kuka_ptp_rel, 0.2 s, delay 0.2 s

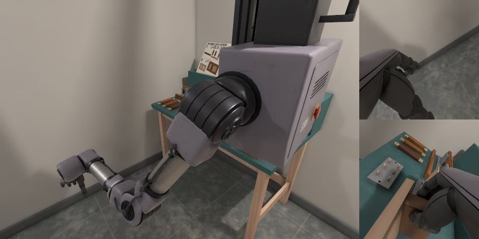R joints 21 43 81 42 -67 4, 561 -569 151, 2 5 -100, 99 -16 1, 17, tips 15 32 124, 22 64 125, 5 64 125, -12 64 122, -31 62 109. L joints 21 20 75 22 -60 -6, 592 425 28, 0 0 -100, -100 0 0, 96, tips 15 12 123, 26 -105 124, 5 -106 125, -16 -106 122, -40 -102 103. Torso joints 489. Base. Camera -154 489 669, 65 -60 -47, -70 -72 -4

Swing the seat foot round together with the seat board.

R: PTP_REL {A1 4.41, A2 1.36, A3 -10.05, A4 9.71, A5 0.08, A6 -7.58}
R: GRIP(2.5)
R: SET_little({little_x 0.0, little_y -0.9, little_z 0.3})
